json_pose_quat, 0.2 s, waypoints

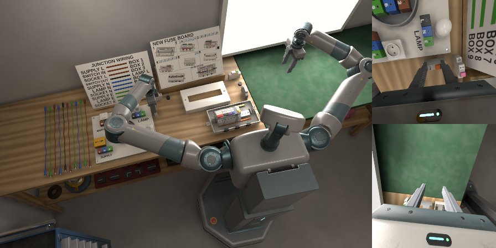R 565 -331 238, 0 -1 -100, -100 -7 0, 56. L 557 466 63, 0 -1 -100, 100 8 0, 44. Base. Camera -301 381 1408, 46 -6 -88, -18 -98 -3
{"right": {"position": [0.565, -0.331, 0.238], "rotation": [0.002, 0.731, -0.683, 0.002], "gripper": 0.056}, "left": {"position": [0.557, 0.466, 0.063], "rotation": [0.003, 0.679, 0.734, -0.001], "gripper": 0.044}, "base": [0.000, 0.000, 0.000]}

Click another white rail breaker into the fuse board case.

{"right": {"position": [0.565, -0.330, 0.239]}, "left": {"position": [0.557, 0.466, 0.064], "gripper": 0.034}}
